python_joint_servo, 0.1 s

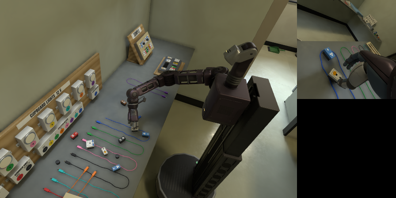R joints 66 12 -81 61 103 -68 -73, 496 64 70, 0 0 -100, -39 92 0, 36, tips 13 15 104, 20 64 105, 5 63 105, -8 33 56, -18 33 50. Torso joints 742. Base. Camera 324 784 1026, 10 -71 -70, -97 -24 10
arm.servo_j([1.159, 0.201, -1.411, 1.061, 1.802, -1.193, -1.281])
arm.gripper.move(0.036)
arm.move_thumb(0.013, 0.015, 0.104)
arm.move_index(0.020, 0.064, 0.105)
arm.move_middle(0.005, 0.063, 0.105)
arm.move_ring(-0.008, 0.033, 0.056)
arm.move_little(-0.018, 0.033, 0.050)
torso.move(0.742)
base.move(0.000, 0.000, 0.000)

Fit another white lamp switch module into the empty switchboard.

arm.servo_j([1.150, 0.197, -1.412, 1.049, 1.799, -1.188, -1.292])
arm.move_ring(-0.008, 0.034, 0.055)
arm.move_little(-0.017, 0.033, 0.050)
